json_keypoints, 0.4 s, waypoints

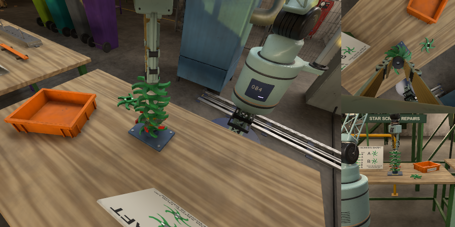R 742 -327 1082, 0 0 -100, -71 -70 0, 42. Base. Camera 1098 -48 1320, -65 -36 -68, -54 84 8
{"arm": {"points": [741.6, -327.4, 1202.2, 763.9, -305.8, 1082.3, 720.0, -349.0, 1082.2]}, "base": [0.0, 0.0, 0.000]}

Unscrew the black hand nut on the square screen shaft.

{"arm": {"points": [741.6, -327.3, 1202.2, 771.5, -298.2, 1082.3, 712.3, -356.3, 1082.1]}, "base": [0.0, 1.0, 0.001]}
